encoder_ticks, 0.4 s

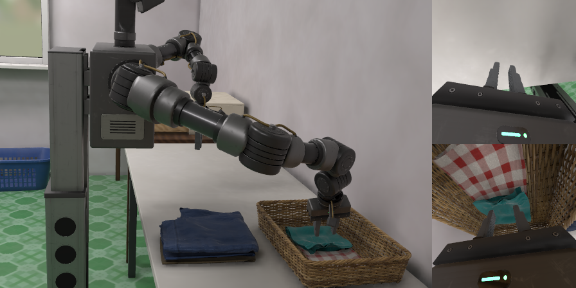R joints 71 42 -82 72 -60 5 31, 626 -290 90, 18 41 -89, -98 10 -15, 39. L joints 110 51 -125 142 -68 -7 -25, 346 323 181, 0 0 -100, -35 -94 0, 21. Torso joints 757. Base. Camera 21 -1534 666, 20 95 -24, 98 -19 6
2857,2523,1117,2864,1361,2106,2399,39,3301,2629,627,3662,1272,1972,1768,21,757,0,0,2048

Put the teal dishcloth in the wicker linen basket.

2893,2490,1067,2793,1349,2181,2209,39,3301,2630,627,3662,1272,1972,1768,21,757,0,0,2048
